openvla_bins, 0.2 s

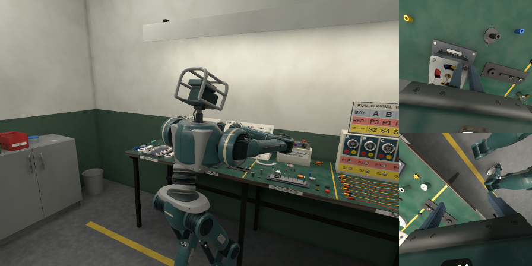R 218 175 1361, 0 97 24, -84 13 -53, 100. L 154 152 1625, 0 97 24, 91 10 -40, 17. Base. Camera 611, 2 -97 -23

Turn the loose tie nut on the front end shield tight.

128 128 128 128 128 128 231 128 128 128 128 49 108 39 128 128 128
